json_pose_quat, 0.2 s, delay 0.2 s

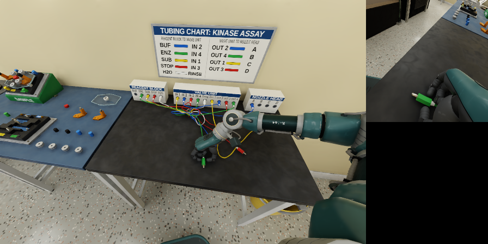R 384 -160 -3, -31 3 -95, 29 96 -6, 10, tips 17 29 107, 18 64 107, 7 44 74, -10 41 66, -21 39 59. Base. Head -12 46. Camera 131 -20 526, 68 -14 -72, -20 -98 0
{"arm": {"position": [0.384, -0.160, -0.003], "rotation": [0.156, -0.148, -0.977, 0.008], "gripper": 0.010, "thumb": [0.017, 0.029, 0.107], "index": [0.018, 0.064, 0.107], "middle": [0.007, 0.044, 0.074], "ring": [-0.010, 0.041, 0.066], "little": [-0.021, 0.039, 0.059]}, "base": [0.000, 0.000, 0.000], "head": [-0.202, 0.804]}

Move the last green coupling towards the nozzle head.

{"arm": {"position": [0.384, -0.161, -0.006], "rotation": [0.156, -0.148, -0.977, 0.009], "gripper": 0.003, "thumb": [0.017, 0.033, 0.107], "index": [0.018, 0.059, 0.108]}}
